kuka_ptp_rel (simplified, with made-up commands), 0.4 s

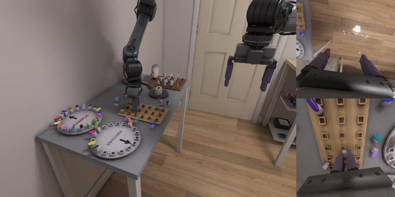R joints -39 25 -2 94 -28 -49 121, 129 -346 36, 0 0 -100, 99 16 0, 13. L joints -3 32 -66 130 45 -103 25, 202 100 265, 0 0 -100, 0 100 0, 94. Torso joints 742. Base. Camera 772 13 477, -81 -36 -47, -40 92 -2

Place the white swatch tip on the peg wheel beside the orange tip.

R: PTP_REL {A1 -0.95, A2 1.52, A3 2.28, A4 8.41, A5 -8.47, A6 -5.28, A7 3.20}
R: GRIP(0.2)
L: PTP_REL {A1 -0.04, A2 0.01, A3 0.13, A4 -0.04, A5 0.06, A6 0.03, A7 -0.18}
